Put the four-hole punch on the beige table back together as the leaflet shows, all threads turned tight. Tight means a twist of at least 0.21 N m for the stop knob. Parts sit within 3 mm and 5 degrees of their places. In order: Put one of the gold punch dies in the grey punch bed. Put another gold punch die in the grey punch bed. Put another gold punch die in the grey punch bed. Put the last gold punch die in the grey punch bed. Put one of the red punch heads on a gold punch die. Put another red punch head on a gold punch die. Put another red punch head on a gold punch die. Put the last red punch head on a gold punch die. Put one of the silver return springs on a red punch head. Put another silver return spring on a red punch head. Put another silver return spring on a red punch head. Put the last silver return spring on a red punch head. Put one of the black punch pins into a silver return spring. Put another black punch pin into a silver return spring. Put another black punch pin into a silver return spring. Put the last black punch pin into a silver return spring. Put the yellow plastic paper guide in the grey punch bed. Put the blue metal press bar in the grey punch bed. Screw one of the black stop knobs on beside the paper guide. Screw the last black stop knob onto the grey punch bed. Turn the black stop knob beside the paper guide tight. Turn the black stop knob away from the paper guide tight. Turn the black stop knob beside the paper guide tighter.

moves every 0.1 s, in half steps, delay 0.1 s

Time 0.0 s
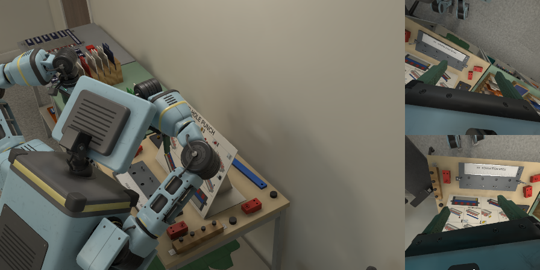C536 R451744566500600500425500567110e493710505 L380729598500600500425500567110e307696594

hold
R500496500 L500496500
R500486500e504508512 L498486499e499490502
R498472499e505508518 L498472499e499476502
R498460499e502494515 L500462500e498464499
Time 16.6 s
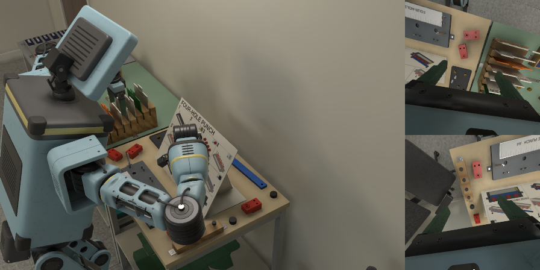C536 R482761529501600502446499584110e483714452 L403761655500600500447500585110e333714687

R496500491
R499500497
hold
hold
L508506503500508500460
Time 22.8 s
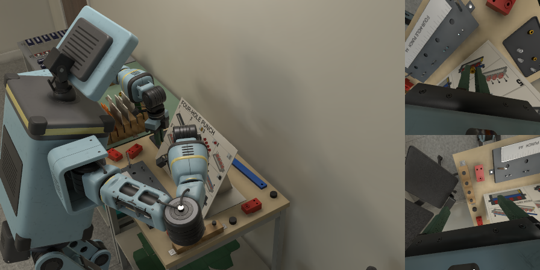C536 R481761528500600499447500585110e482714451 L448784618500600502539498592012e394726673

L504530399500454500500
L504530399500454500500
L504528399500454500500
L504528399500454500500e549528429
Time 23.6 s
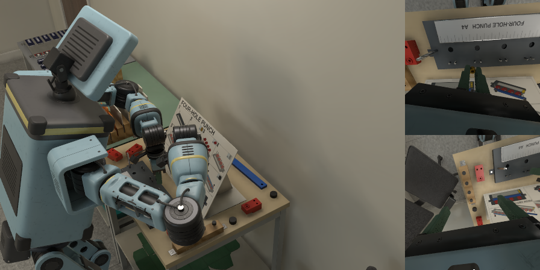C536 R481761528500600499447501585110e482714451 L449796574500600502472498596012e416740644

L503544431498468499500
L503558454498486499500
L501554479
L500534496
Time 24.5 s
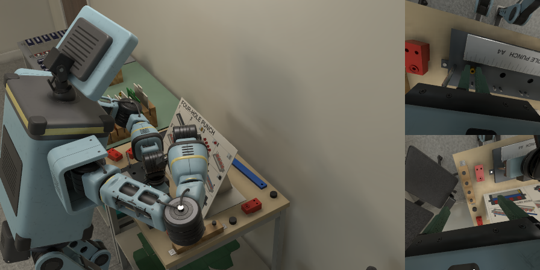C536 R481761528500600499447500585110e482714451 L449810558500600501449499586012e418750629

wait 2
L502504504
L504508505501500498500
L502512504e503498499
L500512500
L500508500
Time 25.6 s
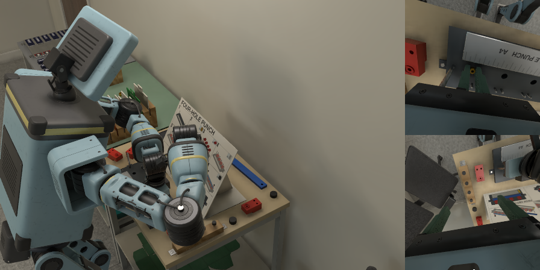C536 R481761528500600500447500585110e482714451 L450813559501600502449499586012e418750629

hold
hold
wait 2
L500486500
L500472504
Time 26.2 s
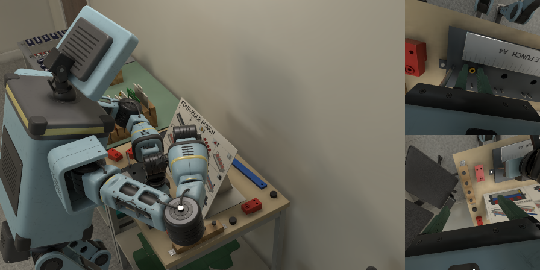C536 R481761528500600499447500585110e482714451 L450813559501600502449499586020e418750629

L492460528
L484458556
L477468585
L471484600500500500504e457480591
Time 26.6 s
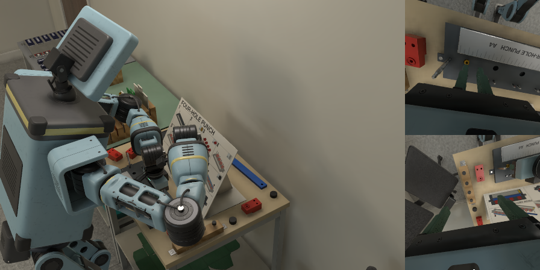C536 R481761527500600500447500585110e482714451 L448805565501600502449499586020e417747636

L468492607e448480595
L470494609e439482589
L470494609e433482585
L471492607e428478580
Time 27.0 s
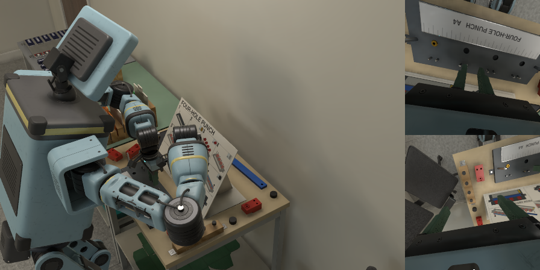C536 R481761528500600500447500585110e482714451 L442803588501600501449499586024e406743656

L469494606e424478573
L470494609e418476567
L470492609e415472560
L469494606e413474552
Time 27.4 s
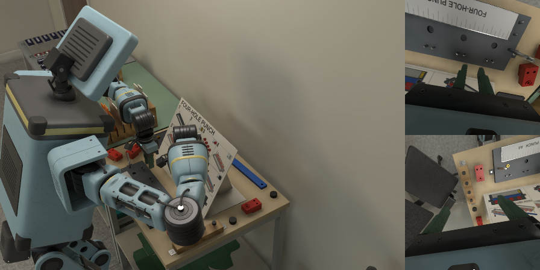C536 R481761528500600500447500585110e482714451 L436801611501600501449499586024e389738673

L468494607e410474545
L471494607e413474537
L474492609e417474531
L483492610e427474523
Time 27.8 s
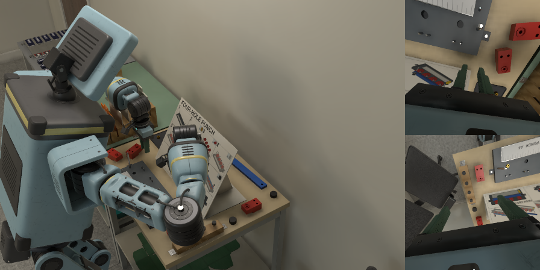C536 R481761528500600500447500585110e482714451 L429800634500600501449499586024e370733683

L505492609501500498500
L531490602
L557492590
L578492575
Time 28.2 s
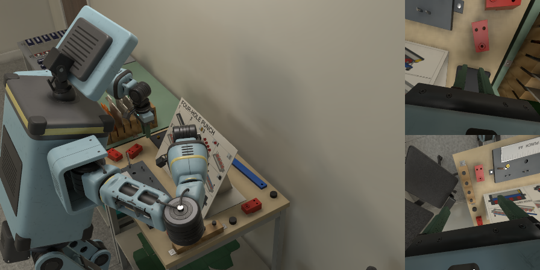C536 R481761528500600500447500585110e482714451 L430798657501600501449500586024e359728686

L590492563e571496485
L595494559500500500500e579494479
L596494558
L591500555
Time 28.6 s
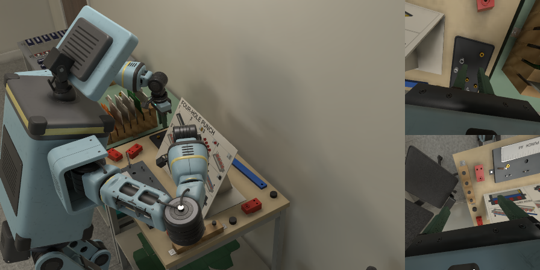C536 R481761528500600499447501585110e482714451 L448796672500600501449499586024e373728683

L571528542
L548556525
L521558511
L506540501
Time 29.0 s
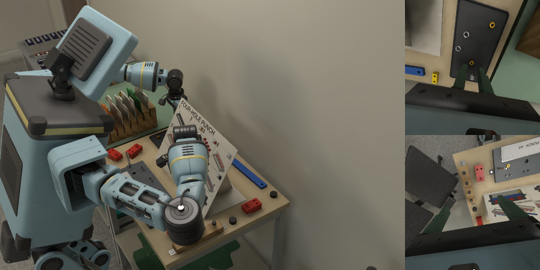C536 R481761528500600499447500585110e482714451 L464801682499600501449499586024e388731675

L500520500
hold
hold
hold
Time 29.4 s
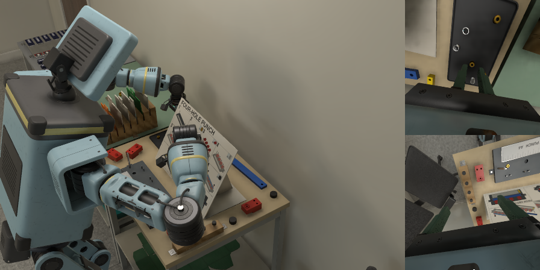C536 R481761528500600500447500585110e482714451 L465807682500600501449499586024e389734674

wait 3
L500508500
L502518501
L503530499501498503500
L501536498
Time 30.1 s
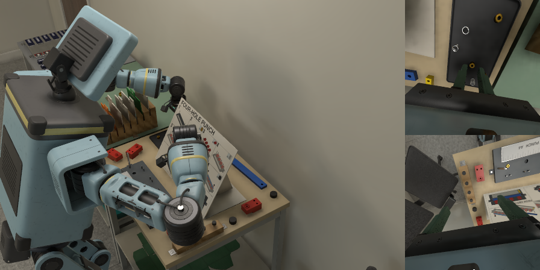C536 R481761528500600499447500585110e482714451 L465809682500600501449499586024e390735673

L500532500
L501522503
L500510500
hold
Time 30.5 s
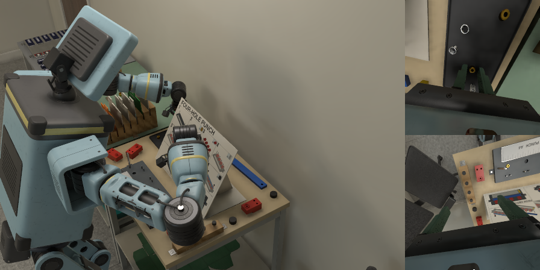C536 R481761528500600499447500585110e482714451 L465815682499600501449498586024e392738671

L500500500
hold
L500500500500500500475
L500500500
hold
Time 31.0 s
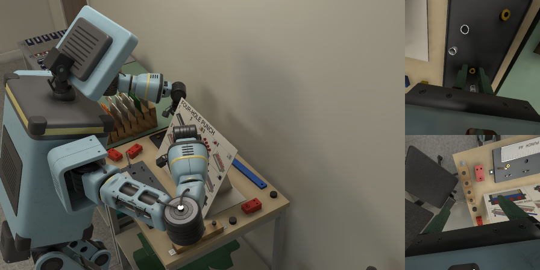C536 R481761528500600499447500585110e482714451 L465815682499600502449498586016e392738671

hold
hold
hold
L500488500e501486506
L497472498
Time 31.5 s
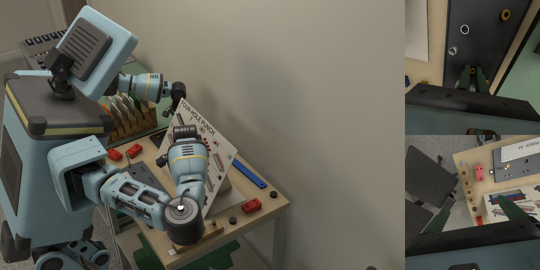C536 R481761528500600499447500585110e482714451 L465815682499600501449498586013e392738671

L483454489
L463448479
L438462463
L418482451
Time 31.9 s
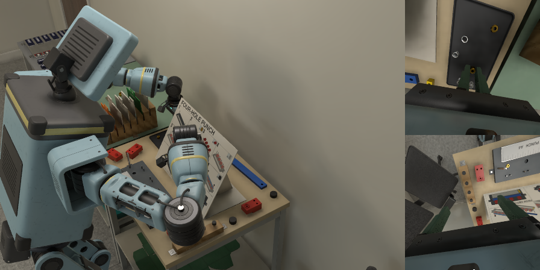C536 R481761528500600500447500585110e482714451 L460806679499600502448498586013e386733676

L406494446
L405496445e421488528
L408496440
L415496433
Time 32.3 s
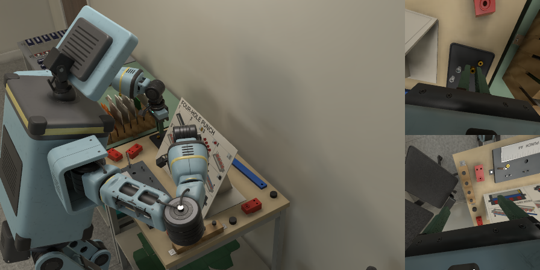C536 R481761528500600500447500585110e482714451 L440804668500600502448498586013e368731684

L431496421
L451496408
L477496398
L500496394500502500500e552512488
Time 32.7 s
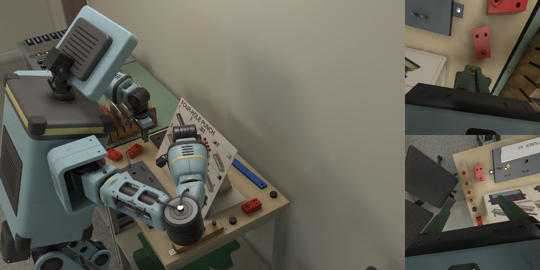C536 R481761528500600500447500585110e482714451 L426803650500600501448499586013e359731686

L515496394e571514481
L522496393e579520472
L524494394e583522465
L524496394e585522459
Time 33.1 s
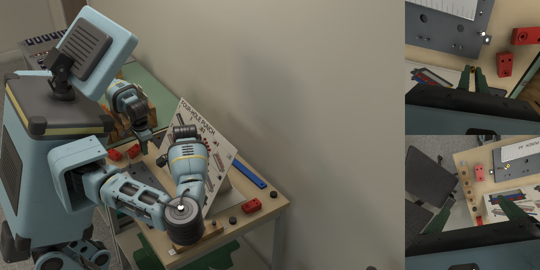C536 R481761528500600499447500585110e482714451 L429802627500600502449499586013e373735682

L524496394
L524496394
L524496394
L524496394
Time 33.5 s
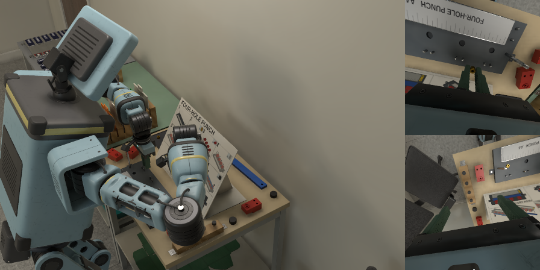C536 R481761528500600499447501585110e482714451 L434801604500600502449499586013e391740671

L524496394e576512425
L522500398
L518520419
L512544444
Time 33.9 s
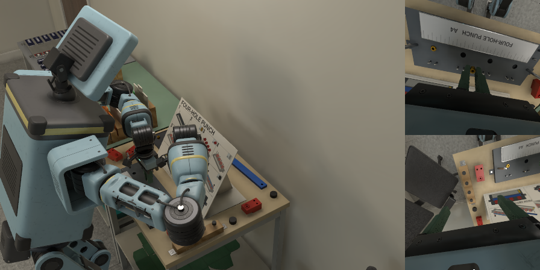C536 R481761528500600499447500585110e482714451 L438801581501600502449499586013e407743654

L506546471
L503534492
L500516500
hold
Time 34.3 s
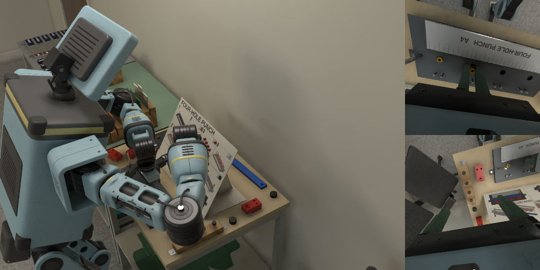C536 R481761528500600499447500585110e482714451 L440809576501600502449499586013e410749647

L500500500
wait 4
L500504500
L497508501
L497510501
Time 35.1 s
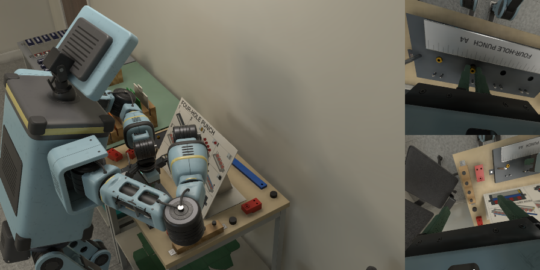C536 R481761528500600500447500585110e482714451 L440810576501600502449499586013e410749647

L500510500
L500512500
L498510499
L500506500
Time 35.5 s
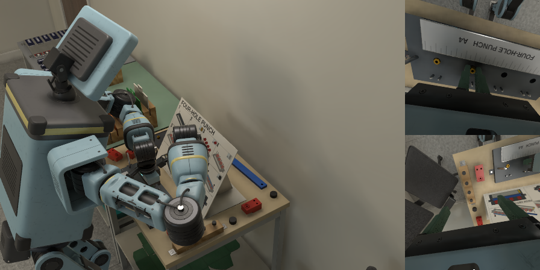C536 R481761528500600499447500585110e482714451 L439812576501600502449499586013e409751647

hold
hold
hold
L500500500500500500510
L500500500500500500508
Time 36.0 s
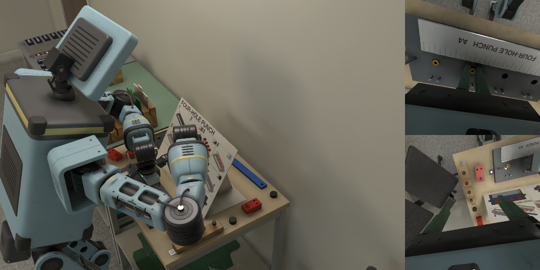C536 R481761528500600499447500585110e482714451 L439813576501600502449499586013e409751647

hold
hold
hold
hold
L500486500
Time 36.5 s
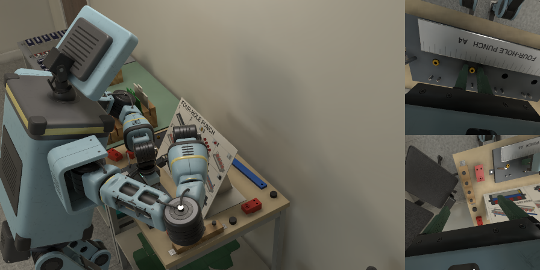C536 R481761528500600499447500585110e482714451 L439813576501600502449499586021e409751647

L500470504499500502500
L500456523498506503500e499468528
L499448551497512505500
L500454580496518507500
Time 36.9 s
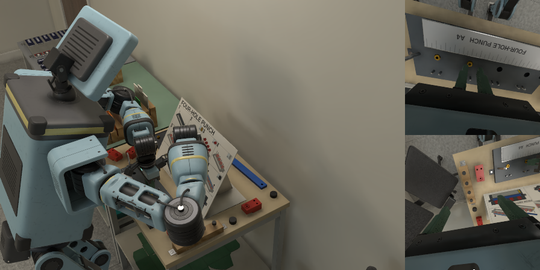C536 R481761527500600500447500585110e482714451 L439806580499600501452499588021e409748649

L498468598495522508504
L497474607496524510500
L496474608495526511500
L499472608495526511500e450460554
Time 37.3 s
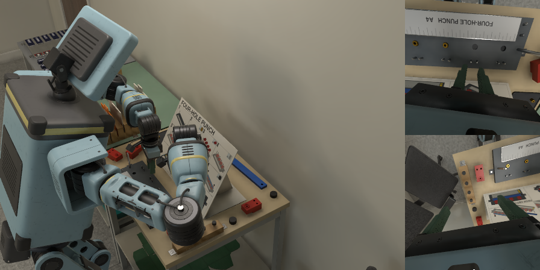C536 R481761528500600500447500585110e482714451 L439799601492600498467499594025e400740664

L499474608498526511500e454460547
L497474607498526511500e457464539
L496474608498526511500
L498472609500526512500
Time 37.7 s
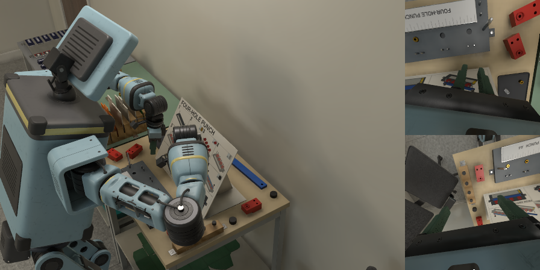C536 R481761528500600499447500585110e482714451 L439794621484599498483499599025e390732674

L498474609500526512500
L498474609501526510500
L498476609501526510500
L497480611503532514500e490474508
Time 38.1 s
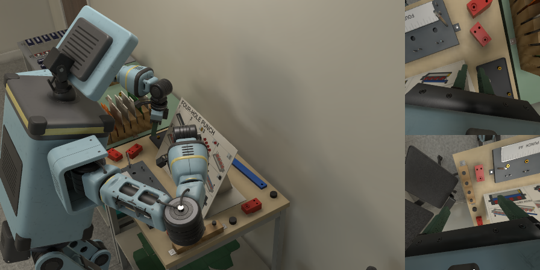C536 R481761528500600500447500585110e482714451 L438787648475597502505499600025e383726679

L495492610504536517500e501476503
L497526595503526511500
L501562574
L501584543502502501500
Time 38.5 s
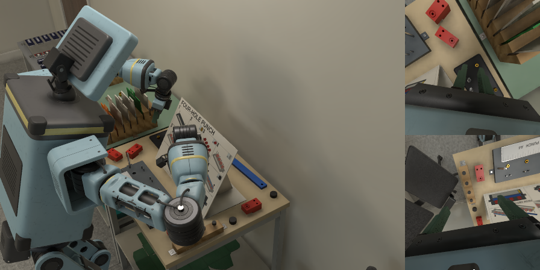C536 R481761528500600500447500585110e482714451 L438787668467594508523500597025e381723680

L499588516
L500568500
L501542498
L500520500
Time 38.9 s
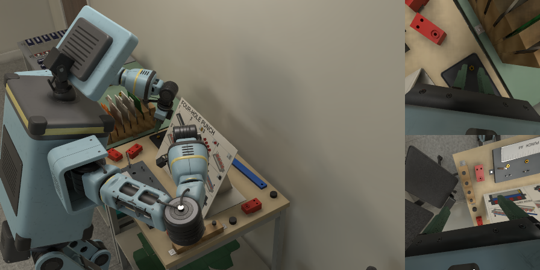C536 R481761528500600499447500585110e482714451 L438804674466594509524499597025e382731679

L500508500
hold
hold
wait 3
L500506500
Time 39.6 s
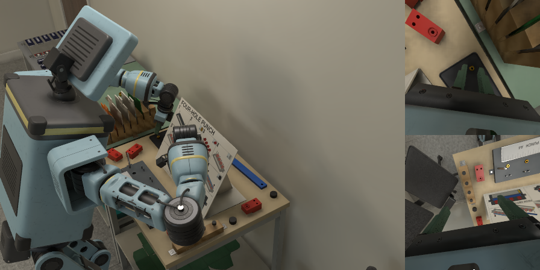C536 R481761528500600499447500585110e482714451 L438806674467594509525499597025e383732678

L500516500
L503528499
L503536499
L502532501e508508495
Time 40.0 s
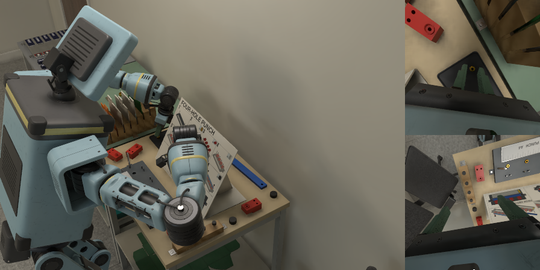C536 R481761528500600499447500585110e482714451 L438809673467594509524499597025e383734677

L500522500e505502496
L500508500503500499500
hold
L500504500500500500500
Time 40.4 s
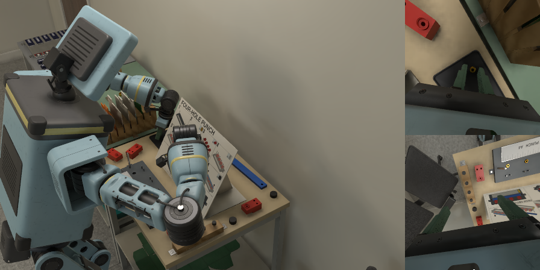C536 R481761528500600500447500585110e482714451 L439814674467594510525498597025e385735676

hold
L500500500500500500475
hold
hold
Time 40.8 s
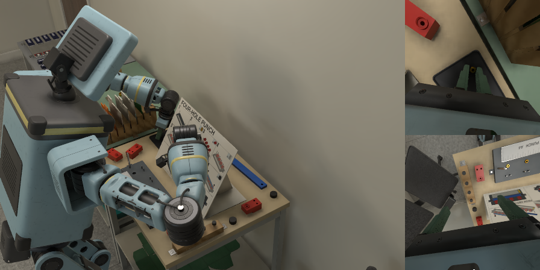C536 R481761528500600499447500585110e482714451 L439815674467594510525498597017e385736676

hold
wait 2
L500486500
L497470498
L482454484500494500500
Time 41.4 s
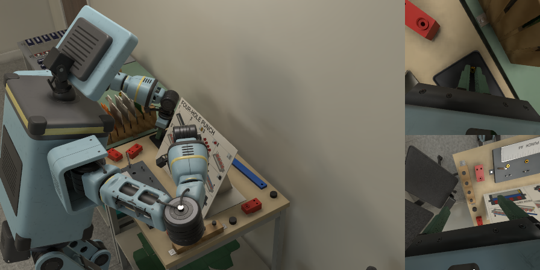C536 R481761528500600499447500585110e482714451 L438814674467594510525498597012e384735676

L462448467500488500500
L442460445500480500500
L429480425499474502500
L440492408499470502500e466504512
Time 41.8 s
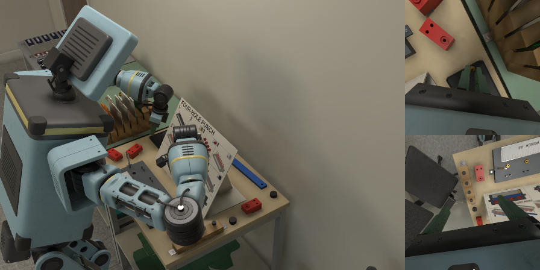C536 R481761528500600500447500585110e482714451 L431804667467594508516498599012e377731681

L463492394497466501500e492506502
L488492387497466501500
L508494385499468502500
L516494385499470502500
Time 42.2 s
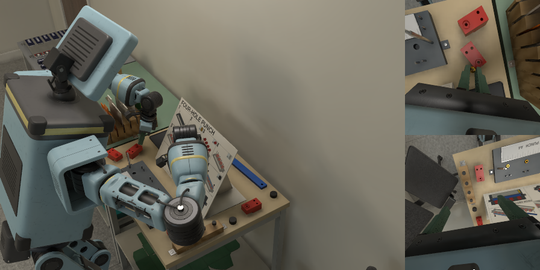C536 R481761528500600500447500585110e482714451 L422802645467594499493498600012e374733682

L517494386499472502500
L519492387498470499500e555518468
L518492384498470499500e556518464
L517492386500470500500e556520460
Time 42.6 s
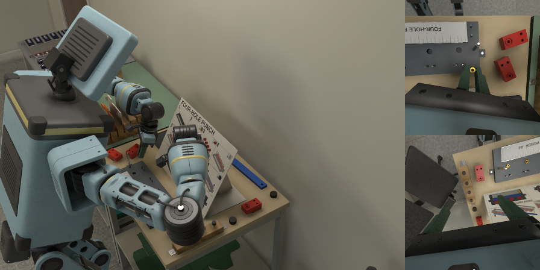C536 R481761528500600499447500585110e482714451 L425801620468594492471498596012e385738675

L517498390500472500500e555522454
L514520410499478502500
L510540435497482501500
L504544467498490499500
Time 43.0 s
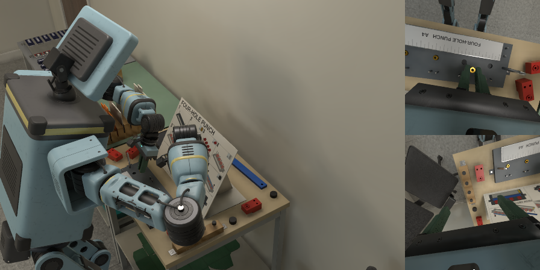C536 R481761527500600500447500585110e482714451 L429802598470594486453498588012e396743666

L502536489
L502520501
hold
hold
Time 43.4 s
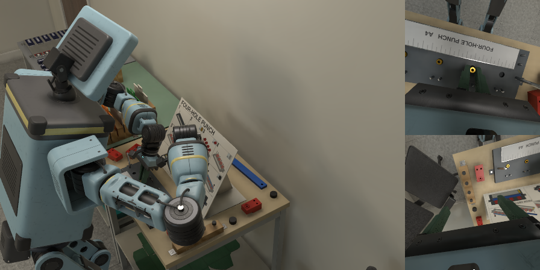C536 R481761528500600499447500585110e482714451 L429809593471594484449499586012e397748662

hold
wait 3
L498504499
L498508499
L497510501502500501500
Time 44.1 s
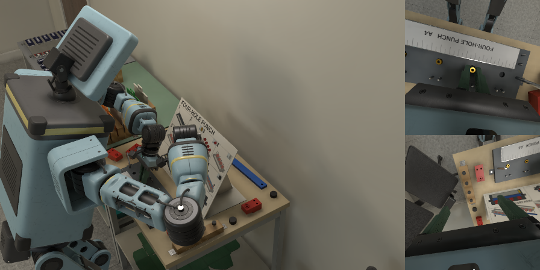C536 R481761528500600500447500585110e482714451 L429810593471594484449499586012e397748663

L499510502
L500510500
L501510498
hold
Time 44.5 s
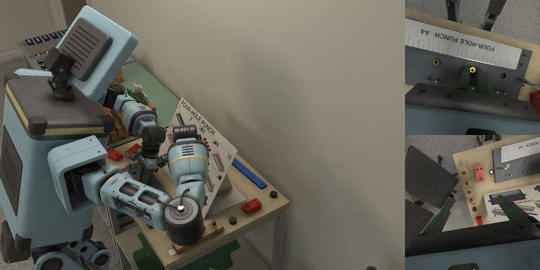C536 R481761528500600499447500585110e482714451 L429812593471594485449498586012e397749662

L500502500
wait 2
L500500500500500500510
L500500500500500500508
hold
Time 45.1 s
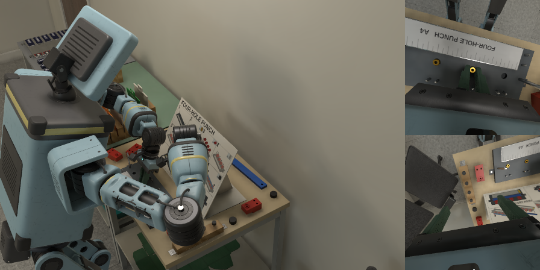C536 R481761528500600499447500585110e482714451 L429812593471594485449498586012e397749662

hold
hold
hold
L500488500
L498474503500502500500
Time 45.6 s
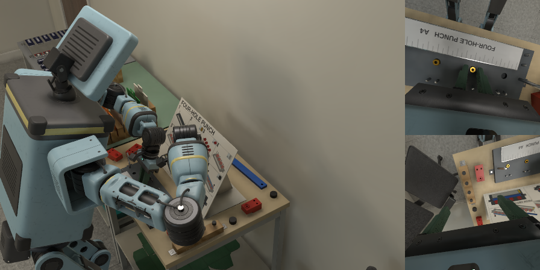C536 R481761528500600499447500585110e482714451 L429812593471594485449498586020e397749662

L497460524500508500500
L493454550501516498500
L490466581499524497500
L487482600499530497504e456462548
